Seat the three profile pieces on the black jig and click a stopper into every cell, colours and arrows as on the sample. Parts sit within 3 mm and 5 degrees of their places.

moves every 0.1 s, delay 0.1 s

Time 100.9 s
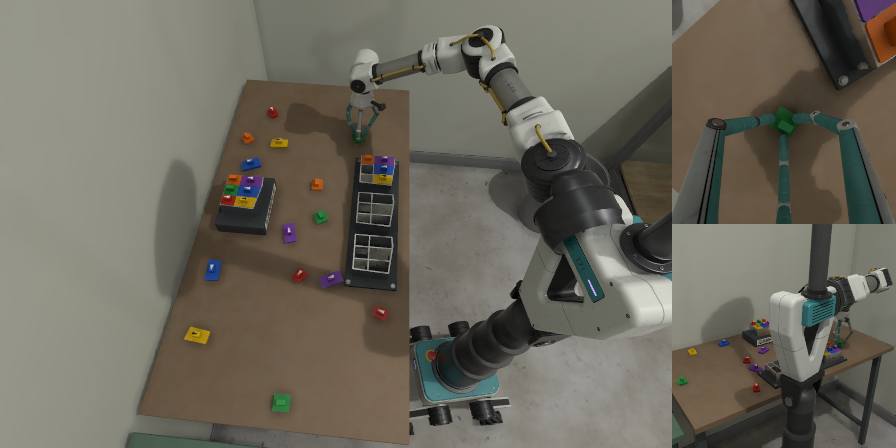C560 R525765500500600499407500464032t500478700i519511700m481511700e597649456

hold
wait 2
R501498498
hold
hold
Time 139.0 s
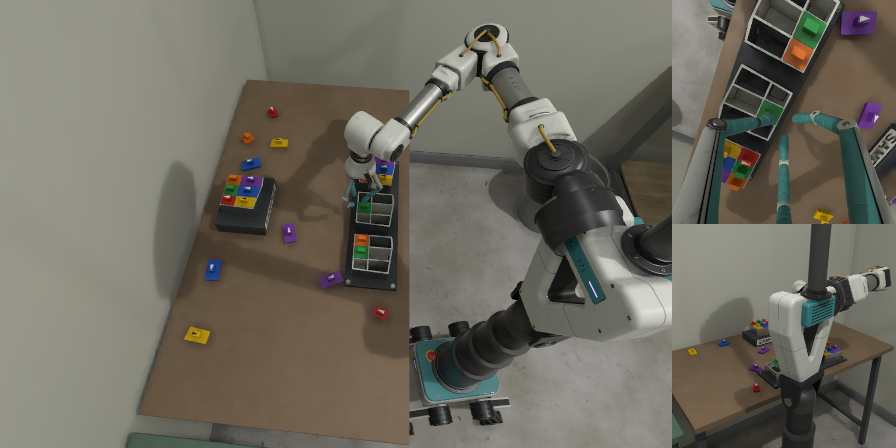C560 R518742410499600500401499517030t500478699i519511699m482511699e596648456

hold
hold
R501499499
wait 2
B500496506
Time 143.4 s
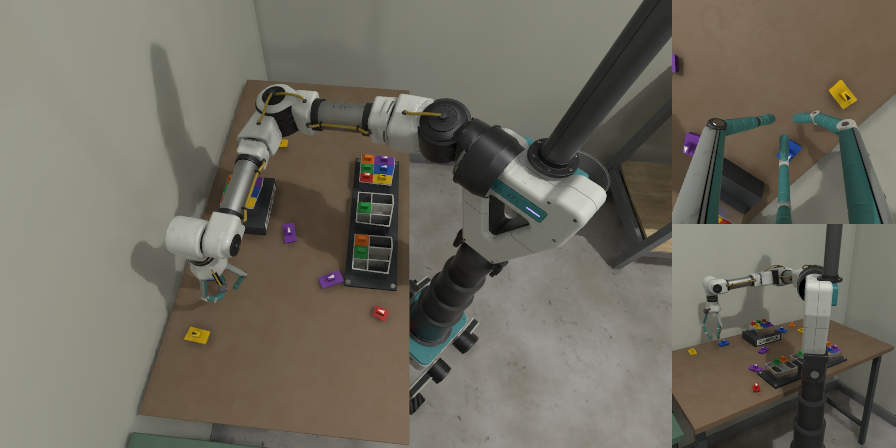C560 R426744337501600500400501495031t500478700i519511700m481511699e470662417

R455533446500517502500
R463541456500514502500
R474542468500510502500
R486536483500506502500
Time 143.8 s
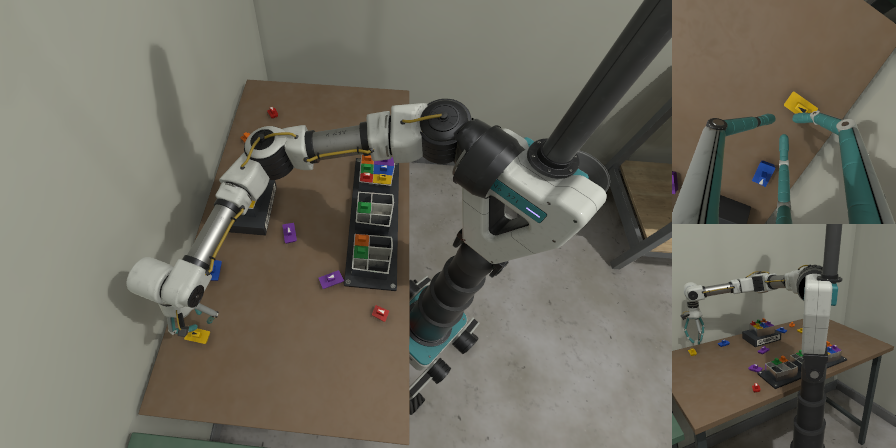C560 R408756316502600500401502517031t500478700i519511700m481511699e467671384

R494527493
R499516500
R501508501
R502502501
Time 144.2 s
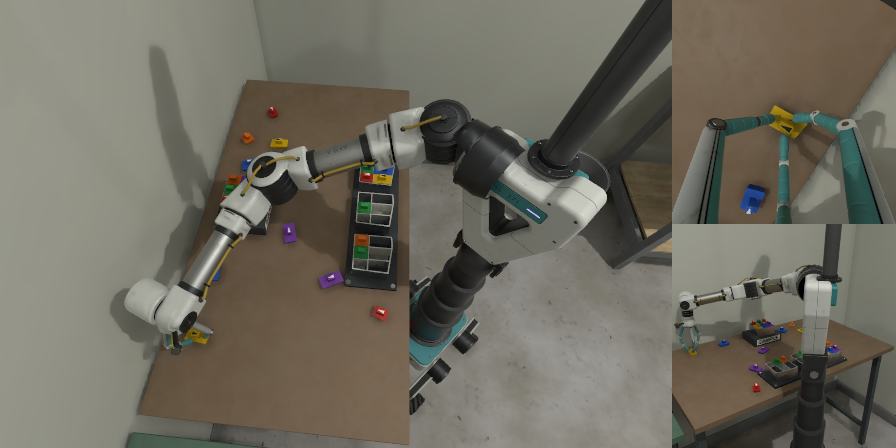C560 R406765313501600500402501521031t500478700i519511700m481511699e469674379

hold
hold
hold
hold
hold
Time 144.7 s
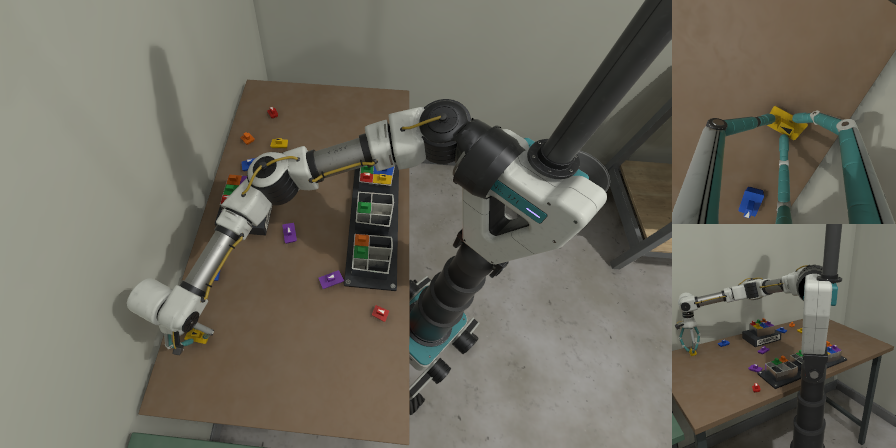C560 R406766313500600500402500520031t500478700i519511700m481511699e469674379

R502498501
hold
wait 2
R503499500t500503500i497498500m502499500
Rt500505500i495497500m504497500
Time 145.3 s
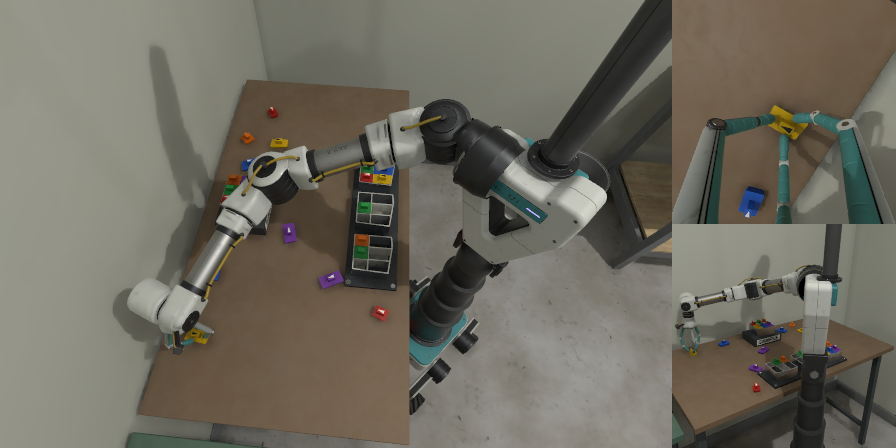C560 R406766314500600500402500520031t500478700i519511700m481511699e469674380

Rt500505500i495497500
R502499500t500505500i495497500m504498500
Rt500505500i495497500m504498500
Rt500505500i495497500m504498500
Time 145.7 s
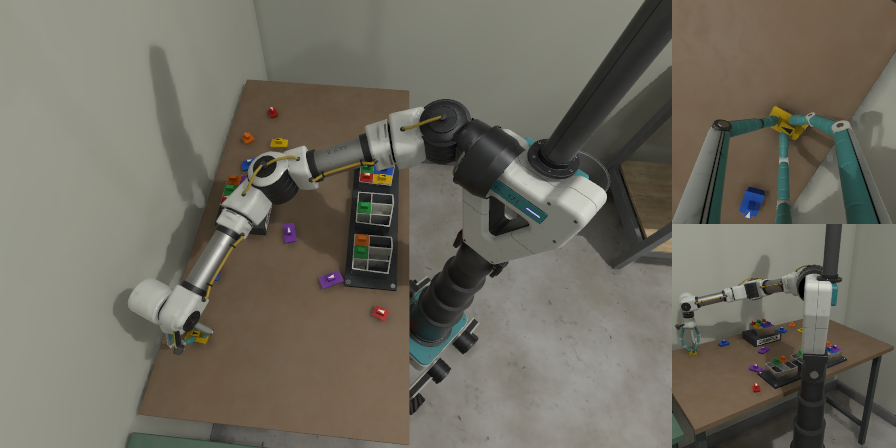C560 R406766314500600500402500520018t500485700i513507700m486508699e469675380

Rt500505500i494497500m504498500
Rt500504498i493497497m506497498
Rt500510495i486492493m514492494
R502497500t500515493i479488489m521488490
R502490500t500515494
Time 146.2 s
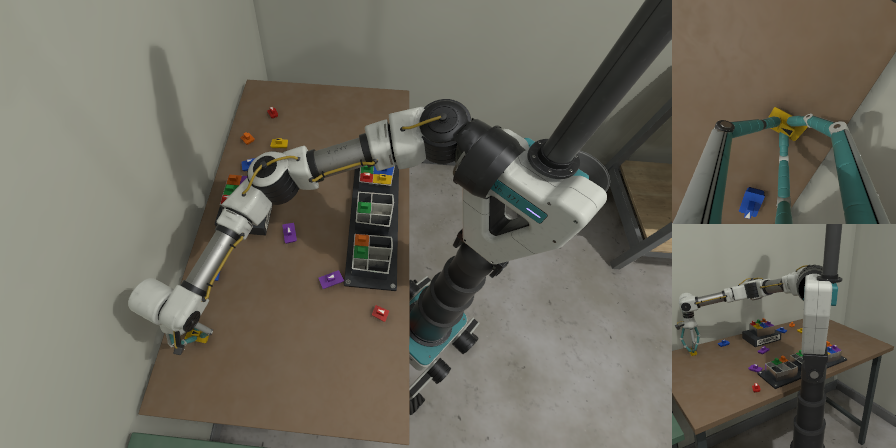C560 R406767314500600500402500520012t500488699i510506700m488507700e469675380

R504480500500498500500m521489491
R511466500500493500500
R520454499500486500500e494479522
R530446498500477500500i479489491
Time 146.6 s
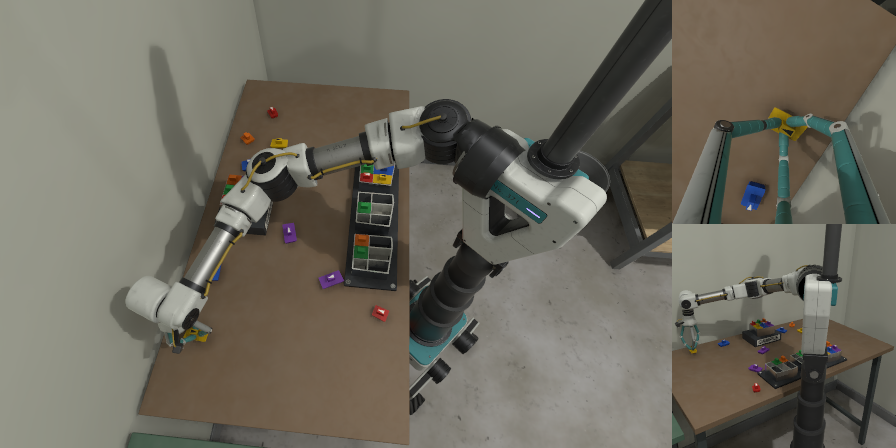C560 R407761314500600500402500518010t500489698i510505699m488506699e468673382

R538445499500471500500
R542454498500468499500
R541465498500469499500
R534484498500474499500
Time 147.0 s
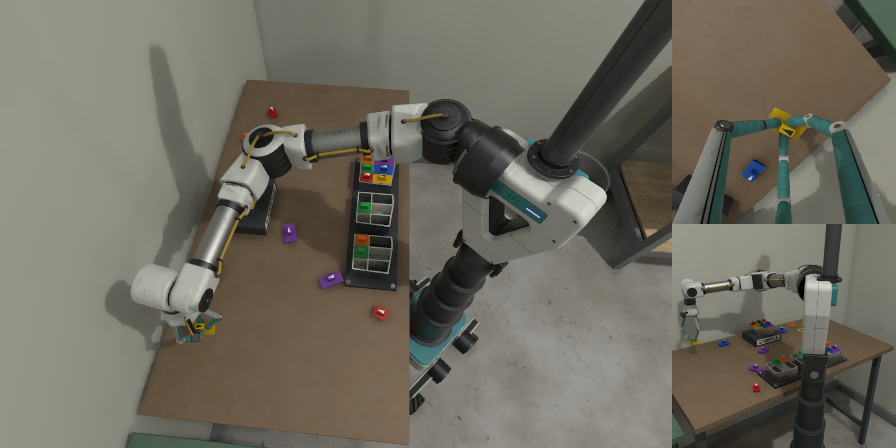C560 R418744313499600500401499487010t500489698i510505699m488506699e466665393

R525500498501481499500
R515512499501489499500
R508515499
R503511500
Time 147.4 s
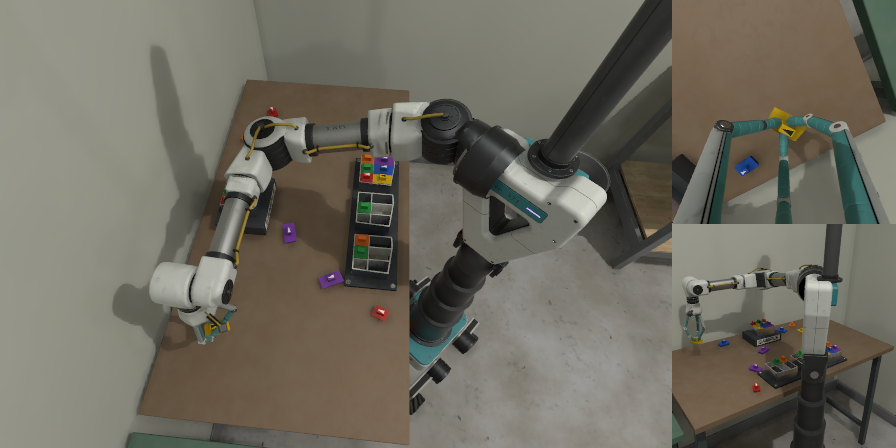C560 R428742312500600500408500461010t500490698i510505699m488506699e466665396

hold
Rt500513496m522490491
hold
hold
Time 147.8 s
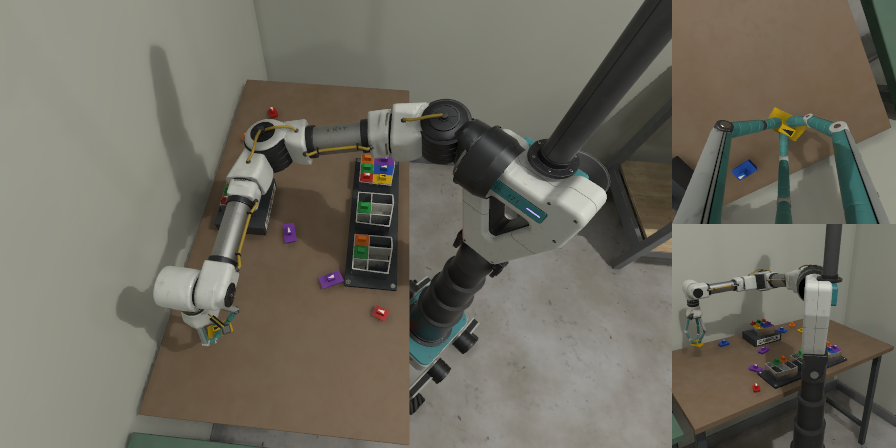C560 R428745312500600500408500461010t500490698i510505699m488506699e466666396

hold
hold
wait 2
B498498501
Rt500512496i478490490m522489490 B491493505
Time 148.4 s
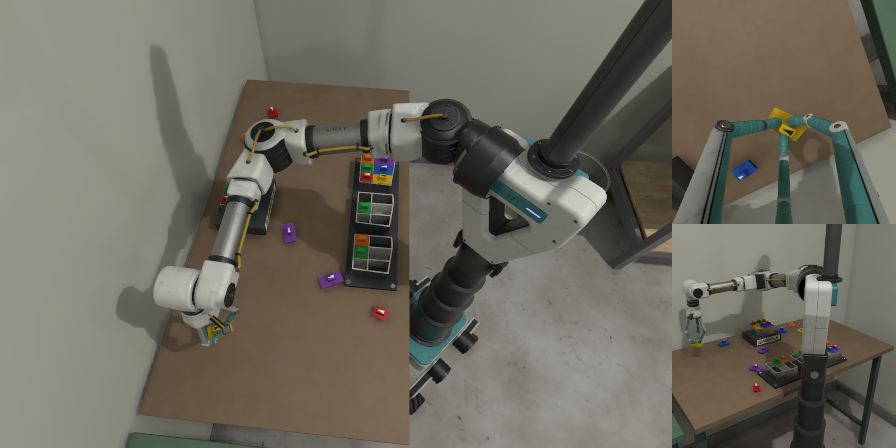C560 R428745312500600500408500461010t500490698i510505699m489507699e466666396

B481486510
B471479515
B462472519
R500499502499500500500 B455466523
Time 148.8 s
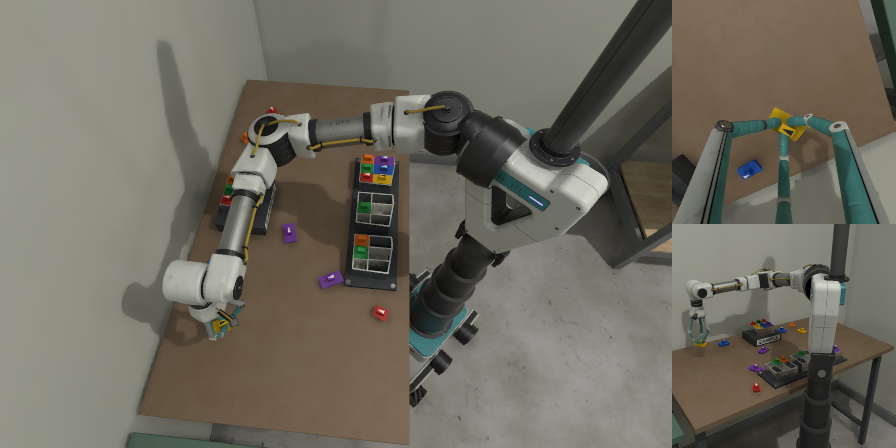C560 R432744317500600501409500458010t500490698i510505699m489506699e467666402

B450462525
B447461527
B447461528
B448462527
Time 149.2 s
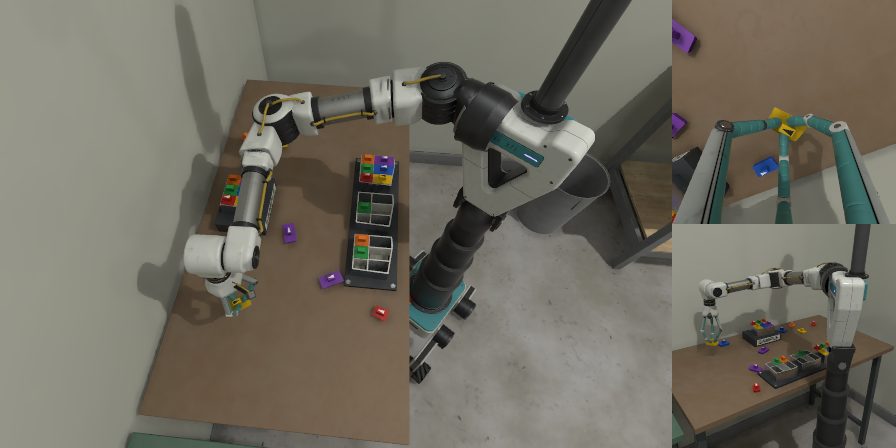C560 R439745332500600500413500451010t500490698i510505699m489506699e468666417

B451464525
B456468522
B463473519
B472479514
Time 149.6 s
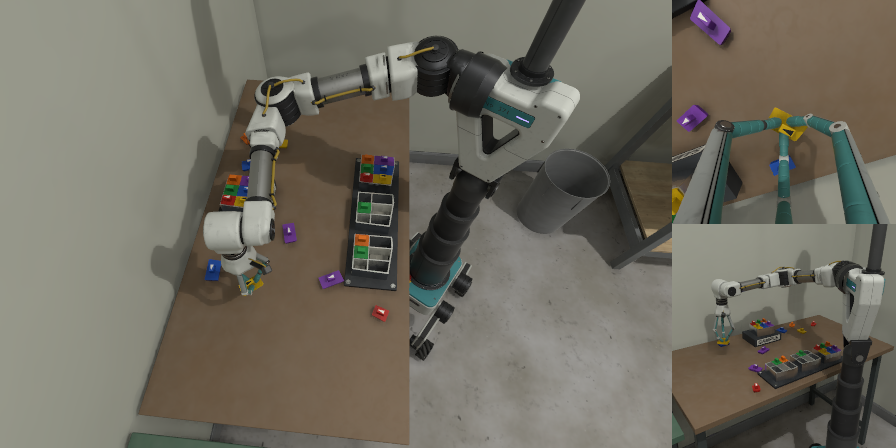C560 R446745346500600500417500445010t500490698i510505699m489506699e468666435

B482486509
B492494504
hold
Ri477491490m523490490
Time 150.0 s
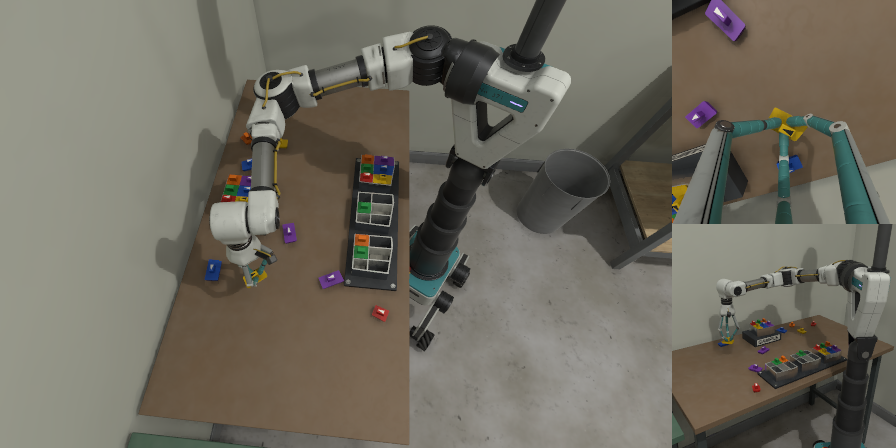C560 R447745349500600500418500443010t500490698i510505699m489506699e468666438

hold
hold
hold
hold
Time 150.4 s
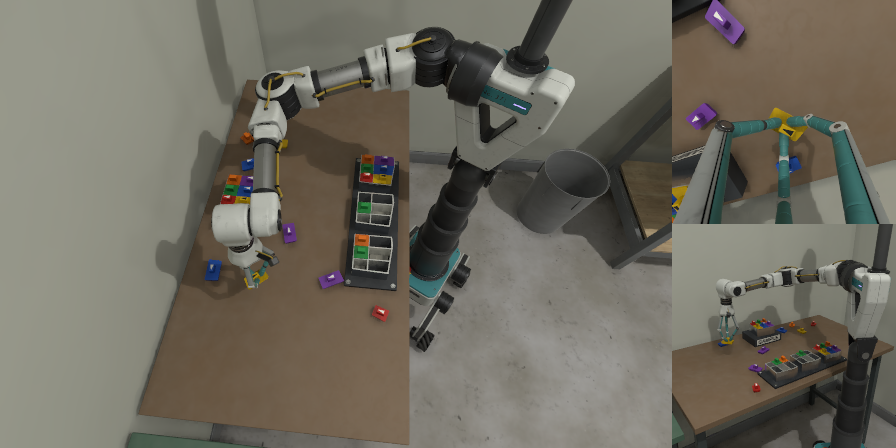C560 R448744348500600500418500443010t500490698i510506699m489507699e468666438

hold
hold
hold
hold
R505498501500497500500
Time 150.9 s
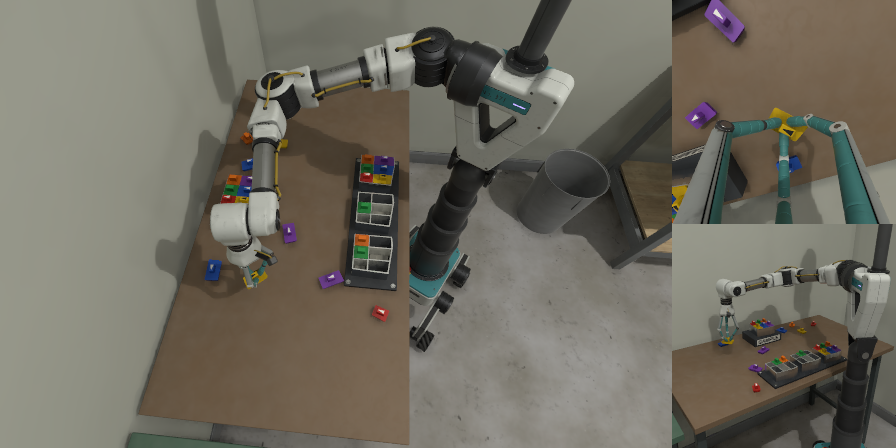C560 R447745349500600500418500443010t500490698i510506699m489507699e468666439

R517498503500487500500
R532498505500475500500
R549499507500461499500
R562499509499451499500
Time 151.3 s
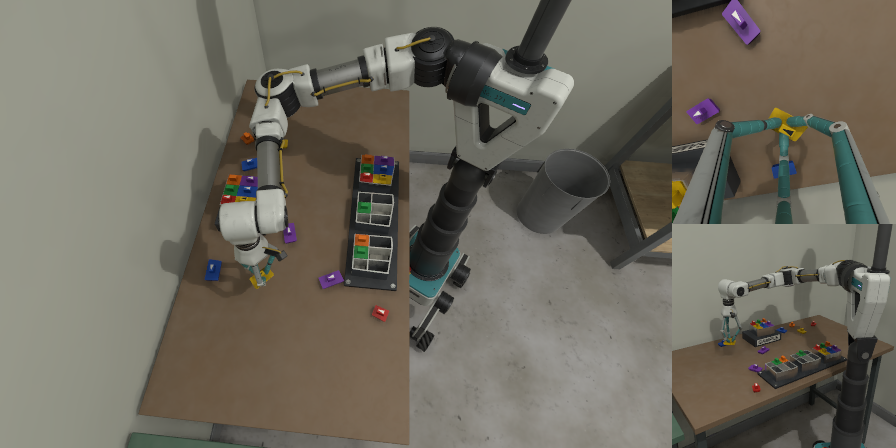C560 R453744350500600500430500429010t500490698i510506699m489507699e468666440

R569499510499445499500e499499513
R571498511499443499500
R571498510499443498500
R571499510499443498500
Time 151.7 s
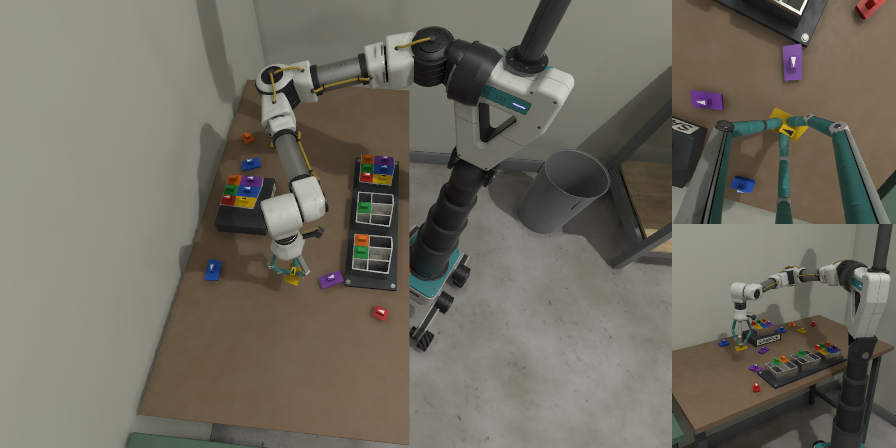C560 R477744353501600499488499401010t500490698i510506699m489507699e468666445

R571500510499443498500t500511497m524491490
R572499510499443499500e501502491
R572499510499443499500e501502488
R571499510498443499500e502502484
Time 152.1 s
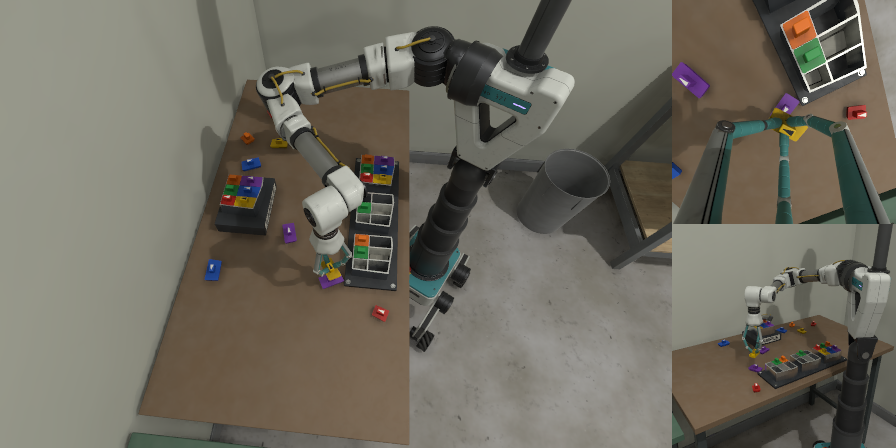C560 R501745356503600499554498416010t500490698i510505699m489507699e468667444

R570499511498443498500
R567499510498446498500i477492490
R555502509498455499500
R541506506499467499500
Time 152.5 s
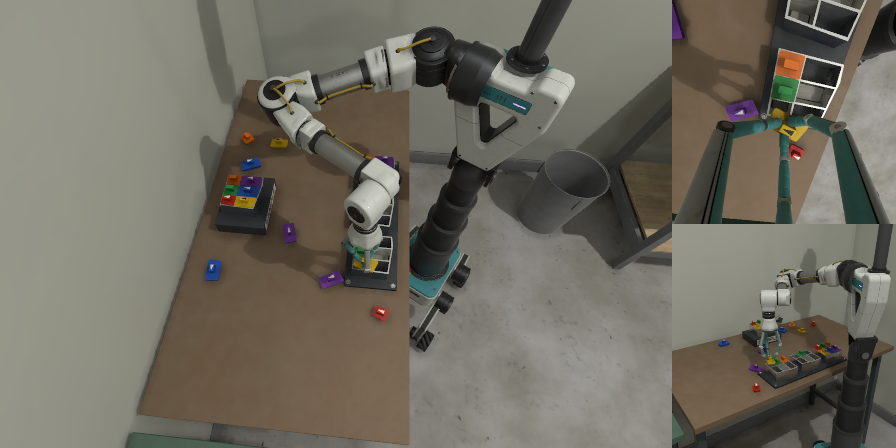C560 R525744360505600499595495468010t500490698i510506699m489507699e469669436

R524511504499481499500
R511512501
R504510501
hold
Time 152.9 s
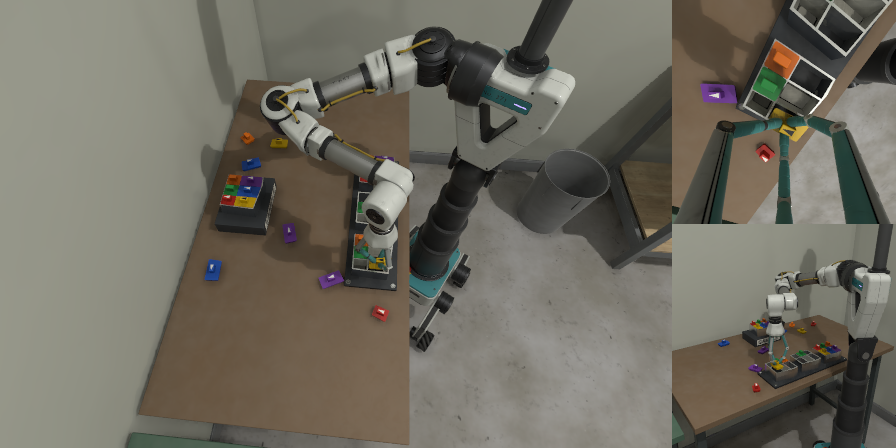C560 R533748361506600499599494490010t500491698i510506699m489507699e471672432

R501502500
R501500500
hold
hold
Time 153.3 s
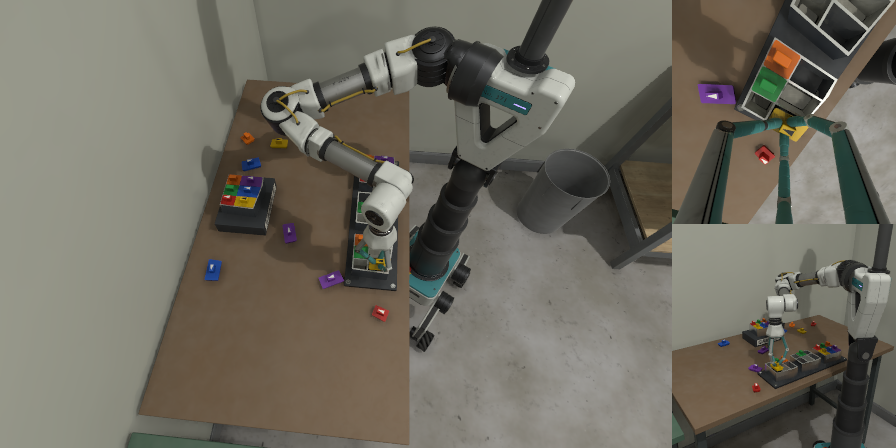C560 R533750361506600499599494490010t500491698i510506699m489507699e471673432

R501501501500501502500
R501503501501501503500t500509497i476492490
R501506501
R501507500
R501509501
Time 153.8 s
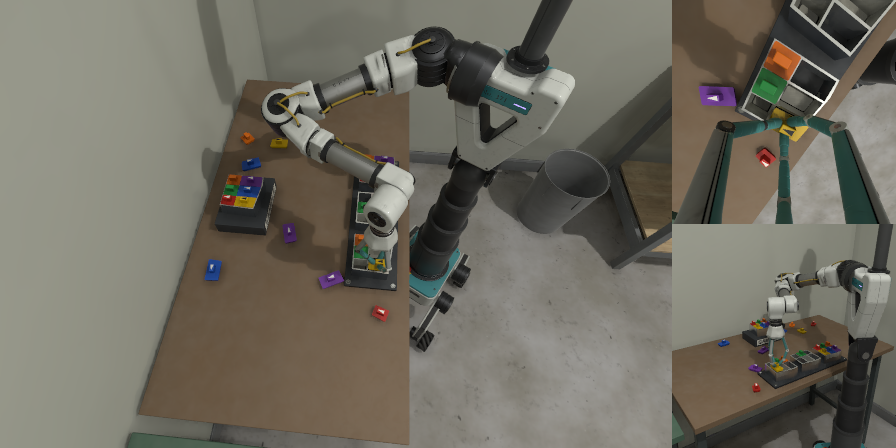C560 R533751361504600500599496489010t500490698i510506699m489507699e471673431

R501508501
R501507501
R501505500
hold
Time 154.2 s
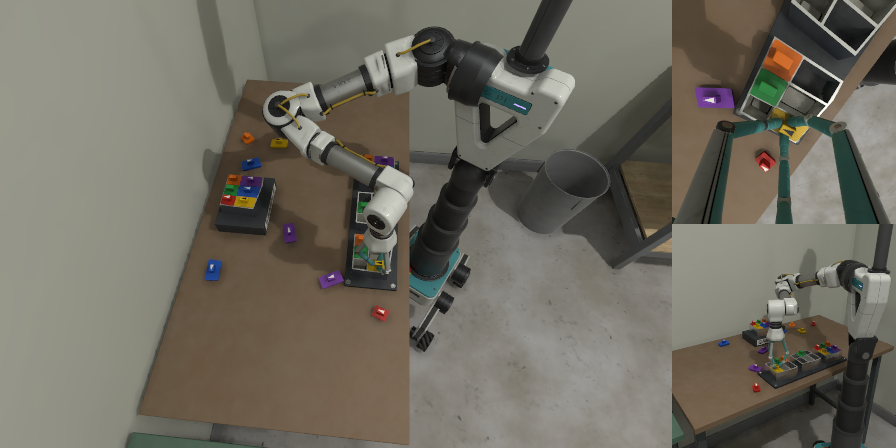C560 R532754361504600500599496489010t500491698i510506699m489507699e472675431

R501503500
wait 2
R501501500t500504499i488496496m512496496
R501498500t500501500i500500501m500500501
R501492500t500499500i501500500m499500500
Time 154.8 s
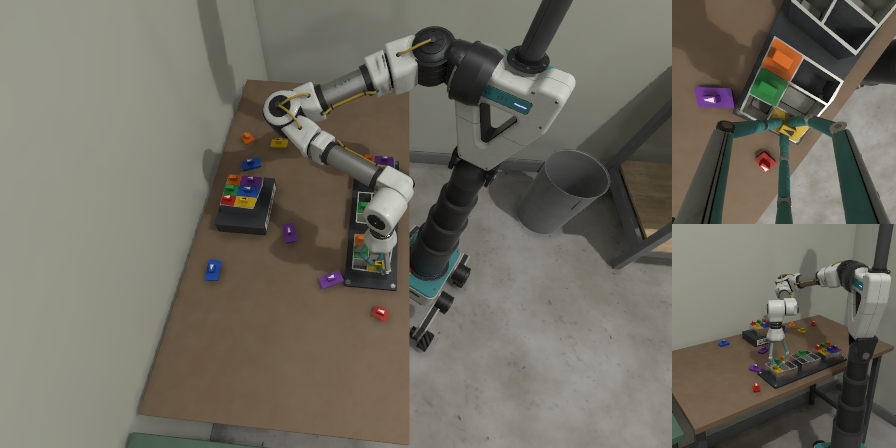C560 R532754361504600500599496489011t500490698i510506699m489507699e472675431

R502485500500501500500t500498500i501501500m499501500
R502480498t500498500i501501499m499501499
R502480494500502501500t500497500i501501500m498501500
R503486479500506501500t500491500i507504500m494503500
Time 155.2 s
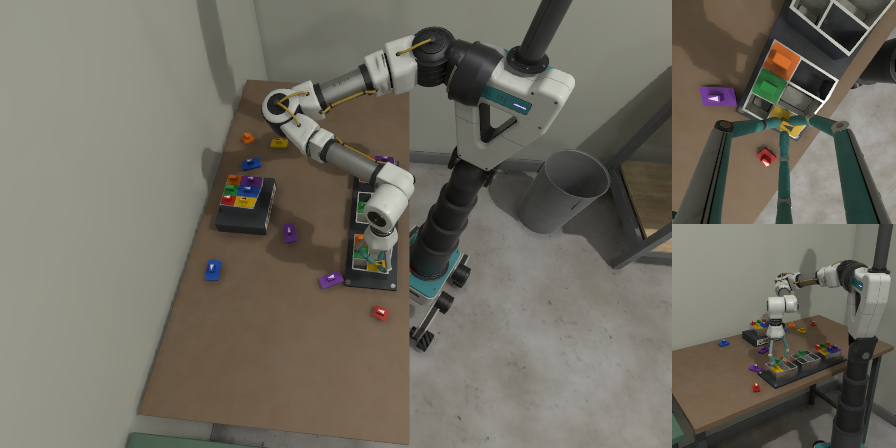C560 R532749361504600500599496488015t500488699i512507699m487508699e471673431

R504493463500511501500t500491500
R504499448501516502500t500494501e513500457
R505504440501518502500t500498501
R505514440500518502500
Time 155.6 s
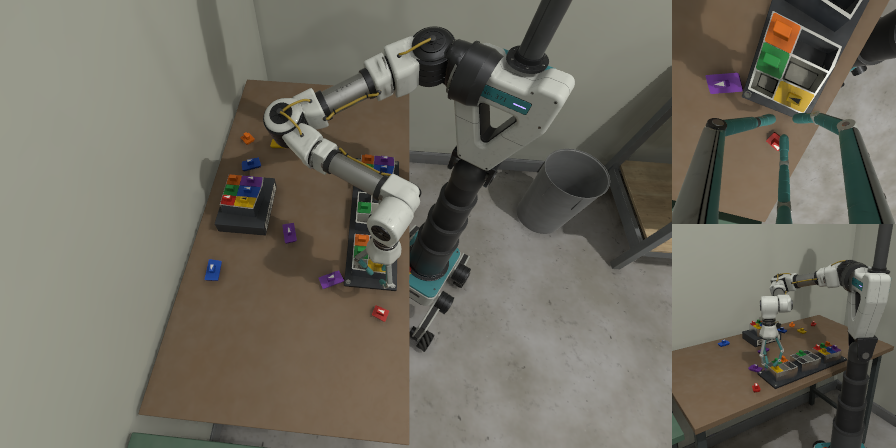C560 R533747348502600500597498475031t500478699i519511700m481511699e474673421

R505525447500516502500t500499500
R503535464499512502500
R502539480
R501535493499503501500
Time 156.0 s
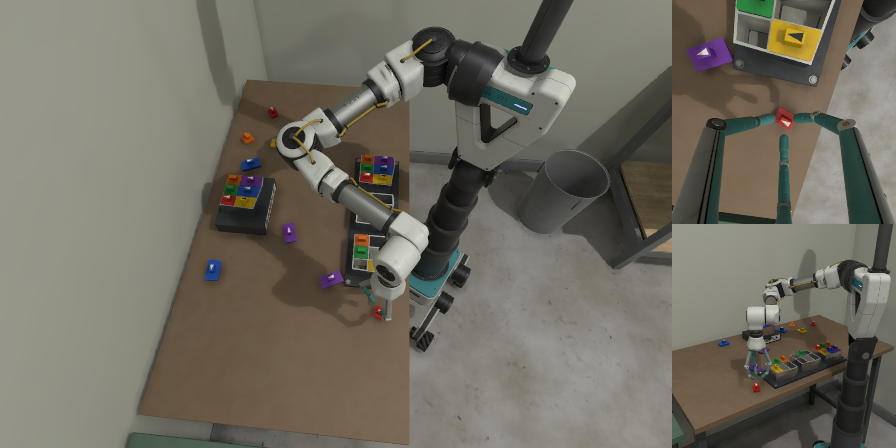C560 R534758330500600501590500457032t500477700i519511700m481511699e483678405

R501527498
R501516500
R501508500
hold
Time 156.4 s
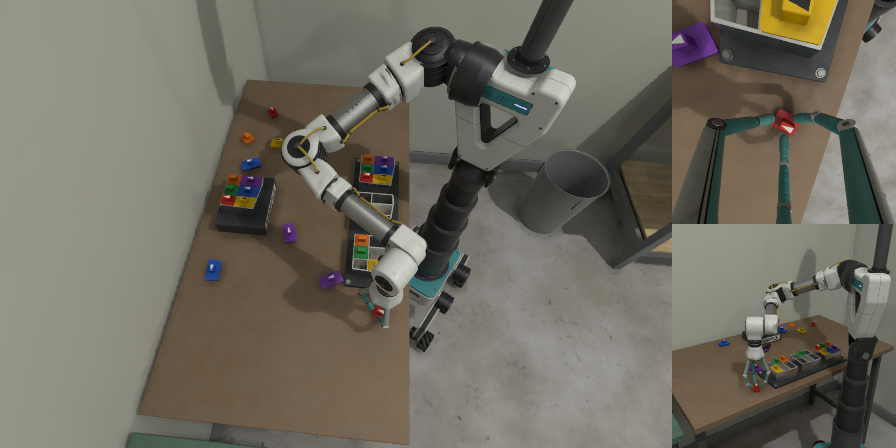C560 R534766329500600501590500457032t500477700i519511700m481511699e484682405

R501500501
hold
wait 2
R502500500500499500500t500503500i497499500m502499500
R502500500499498500500t500505500i496497500m504498500
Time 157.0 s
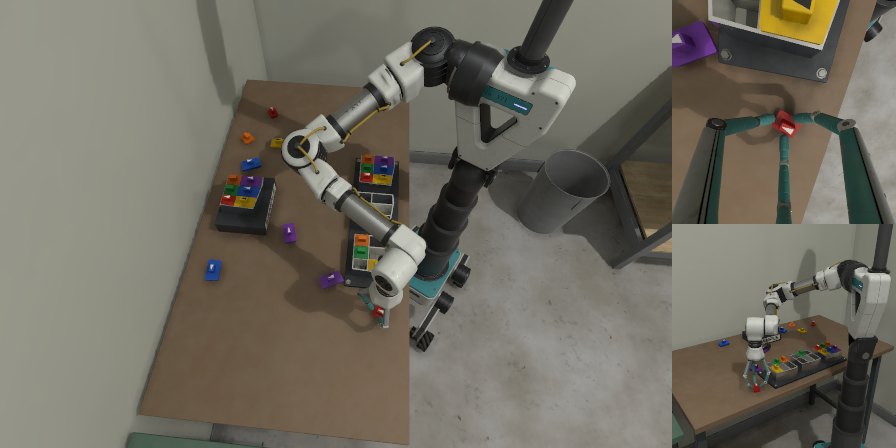C560 R534766330500600500590500457032t500477700i519511700m481511699e484682405

Rt500505500i496497500m504498500
R502500500t500505500i496497500m504498500
Rt500505500i495498500m504498500
Rt500505500i495498500m504498500
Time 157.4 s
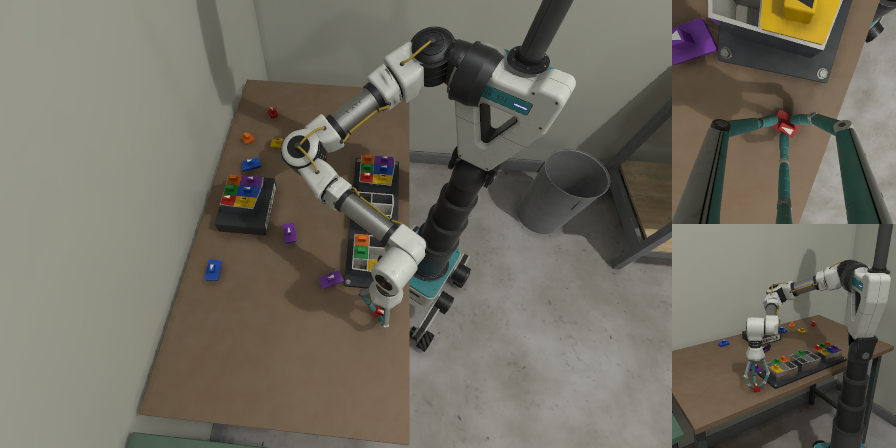C560 R534766330500600500591500458021t500483700i515508700m485509699e484683406

Rt500505500i495498500m504497500
Rt500502499i498499499m501499499
Rt500507497i490494496m509495496
R501498501t500513495i483490493m517490493
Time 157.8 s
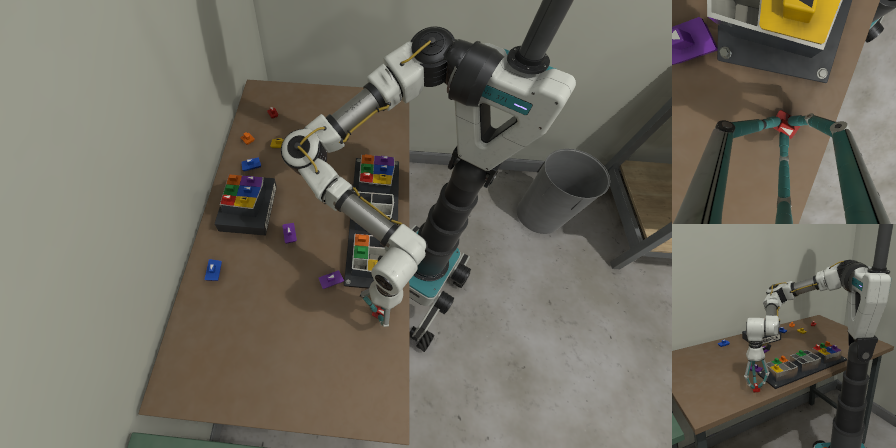C560 R534766330500600500591500458014t500487700i512507700m487508699e484683406

R501490501t500516494i479488490m521488491
R498480503500499500500
R487466509500496499500
R474457519500492499500t500514495i480489491e476471526
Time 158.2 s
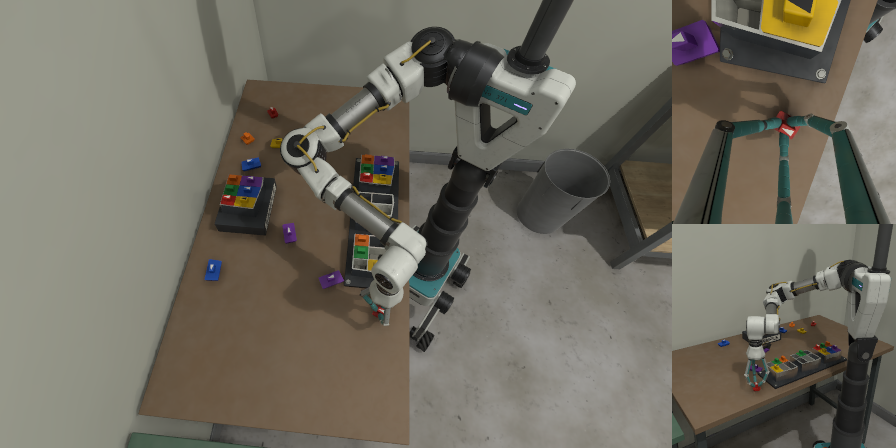C560 R534764330500600499591500458010t500490698i510506699m489506699e483681406

R463452534500488498500
R461456550500485497500
R470469562500483497500
R483483567500483497500
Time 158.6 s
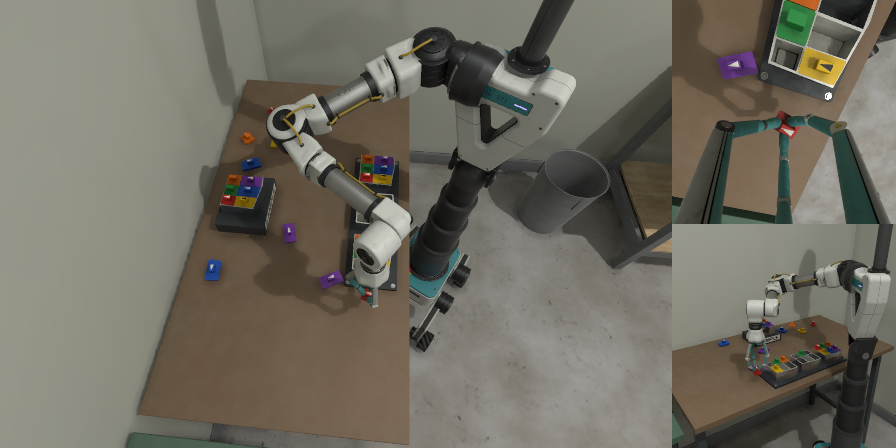C560 R523749340502600499595498470010t500490698i510506699m489506699e474671419

R496496558500485498500
R503504542500489499500
R506510523
R505512510t500513495i479490491m520490492
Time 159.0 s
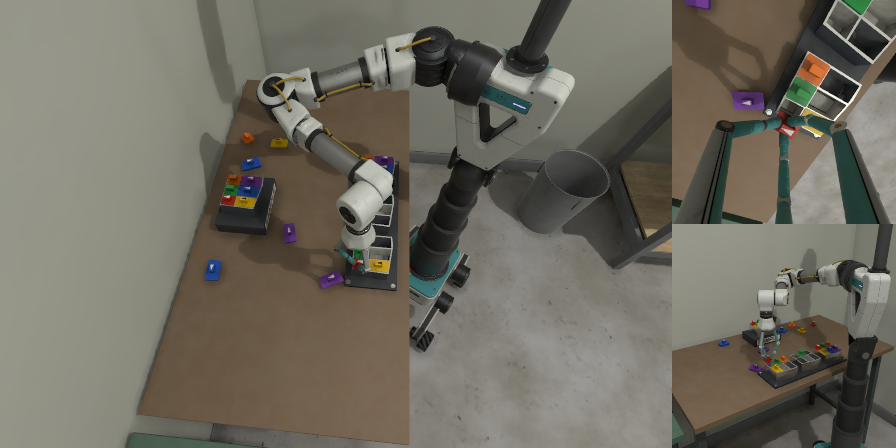C560 R519746360505600498599495488010t500490698i510506699m489506699e468668440

R502509502501499500500
R501505500
hold
R502500500
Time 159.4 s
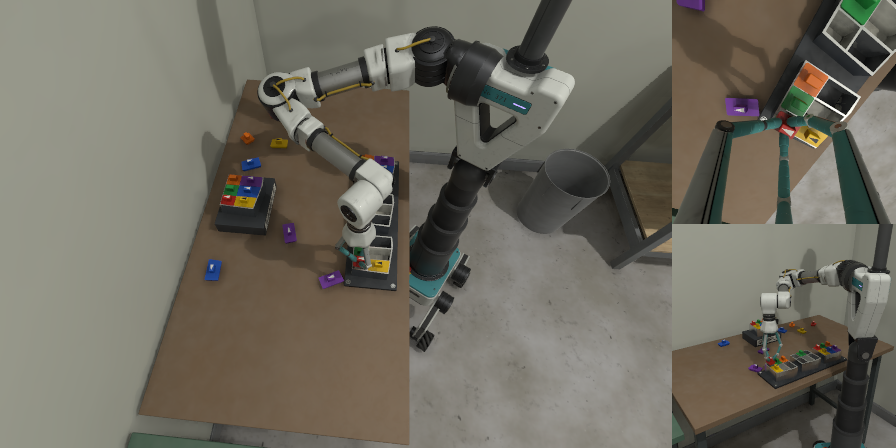C560 R519749363505600499599495491010t500490698i510506699m489507699e469670441

Rm521491492
hold
hold
R502501500500499501500
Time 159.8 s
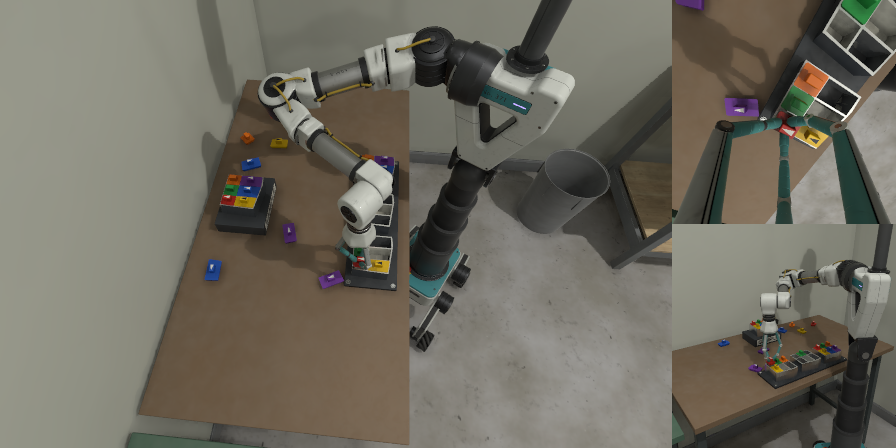C560 R519750363505600499599495490010t500490698i510506699m489507699e469670441

R502503500501498501500
R502506501
R501508500
R501508501
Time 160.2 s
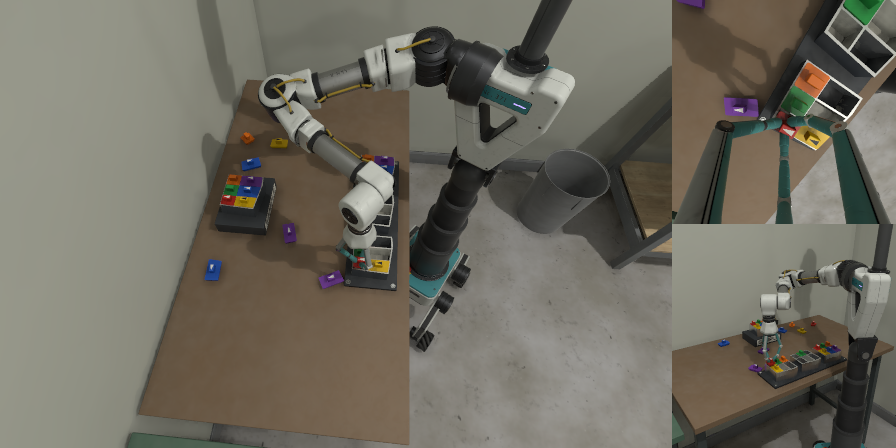C560 R520751363505600500600495492010t500490698i510506699m489507699e469670440

R501508500
R502507500
R502505500t500512496i478490491m522490491
hold
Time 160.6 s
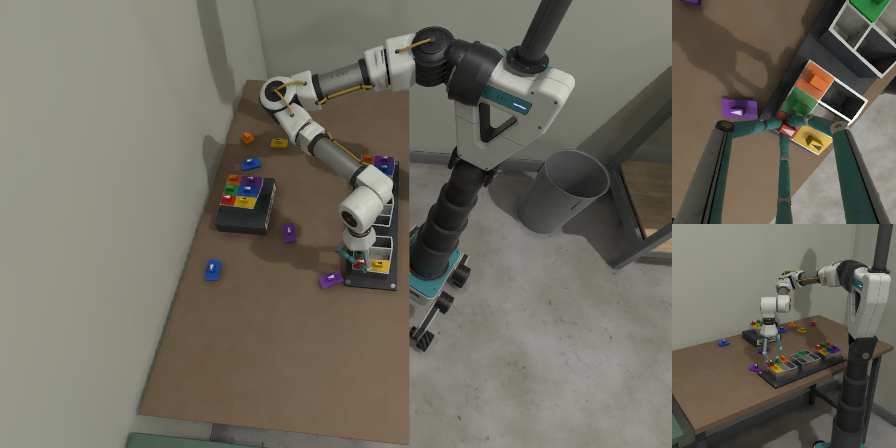C560 R519754363505600500600495492010t500490698i510506699m489507699e469672440

R502503500
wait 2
R502501500t500506498i489496496m511495496
R502498500t500501500i500500501m500500501
R502491500t500499500i501500500m499500500
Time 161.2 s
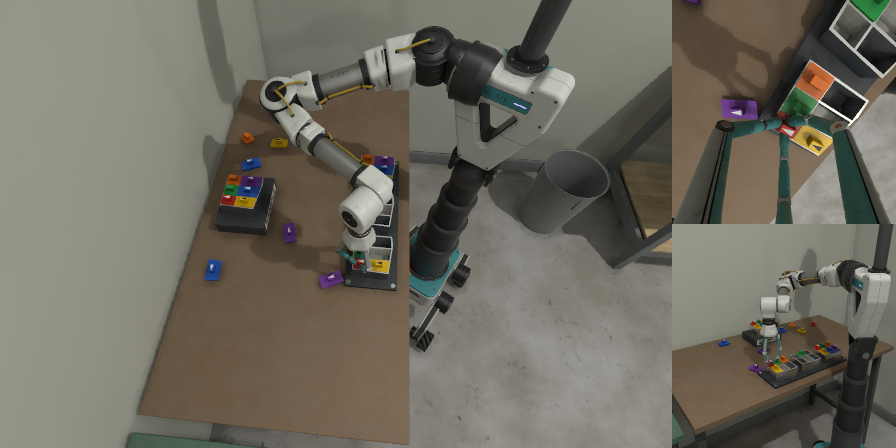C560 R519754363505600500600495492011t500490698i511506699m489507699e469672440

R501484500500501500500t500499500i501501500m499501500
R494477497500504500500t500498499i501501499m499501499e496485504
R483476494500510501500t500497500i502501500m498502500
R460482493500518501500t500492501i506504500m494503500
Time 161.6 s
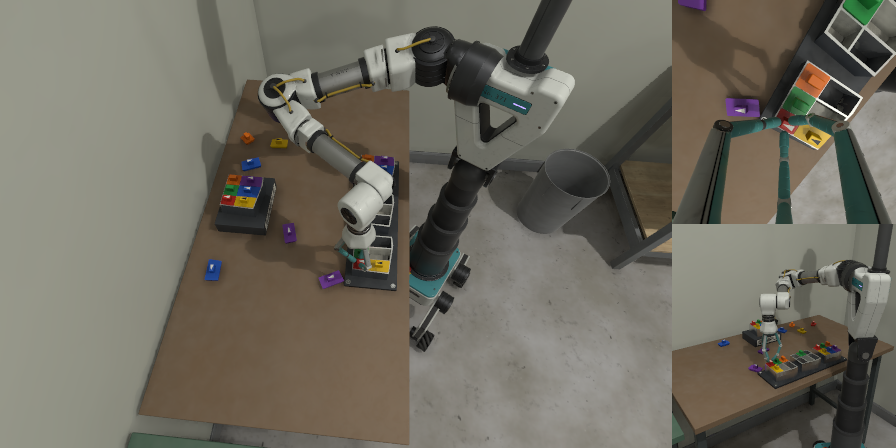C560 R517748362505600500599496488017t500487698i513507699m486508699e468668441

R440491495501525501500t500492501i506504500
R424496498501530501500t500494501
R419498501501532501500
R417498502501532501500t500499500
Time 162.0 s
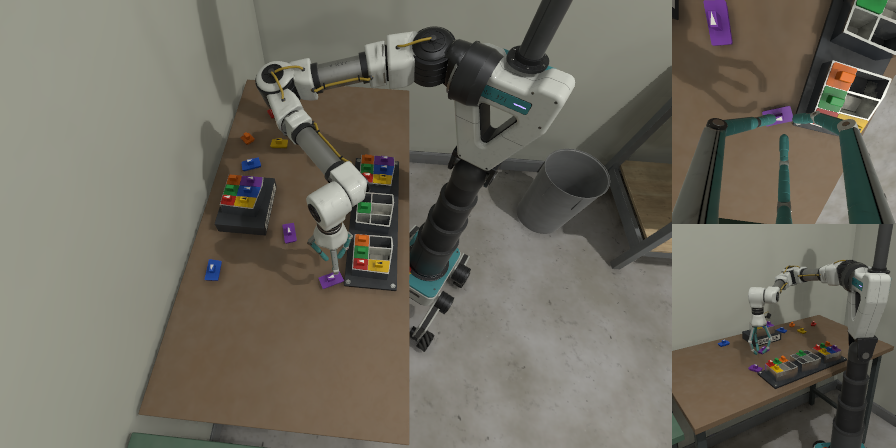C560 R497746360504600500592496461030t500479699i519511699m481511699e467665446

R418499503501532501500t500499500
R418499503501532502500e499493510
R419499504501533502500e499493505
R418498504500532502500
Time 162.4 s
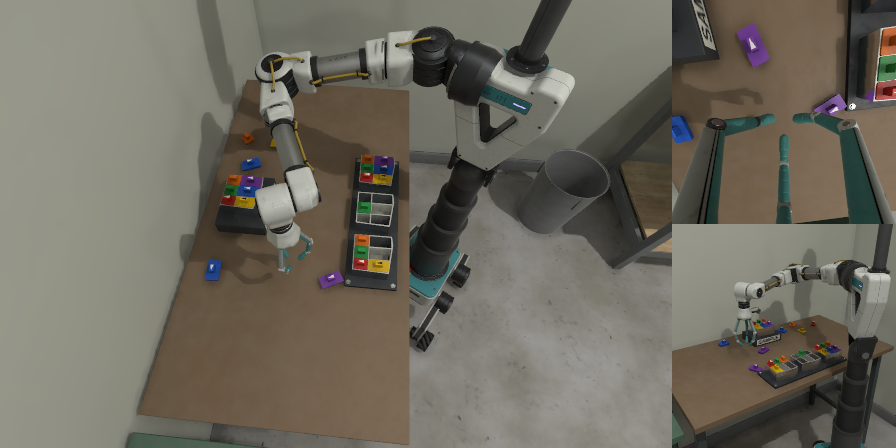C560 R464746361503600500566498425031t500478699i519511699m481511699e467662452

R418498504500532502500
R418501505500532502500
R419506505501532502500
R420517505501532502500
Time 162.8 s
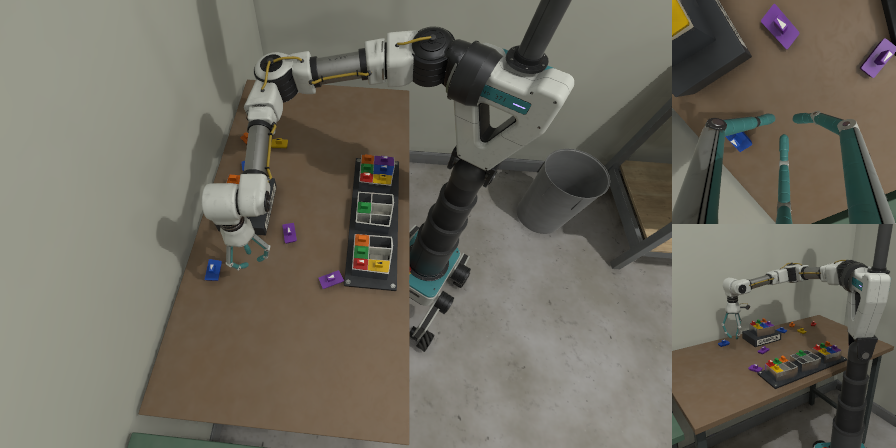C560 R435747363502600500533499405031t500478699i519511699m481511699e467662448

R424528504500531503500e504511458
R437538504500526503500
R454540504500519503500
R475535503
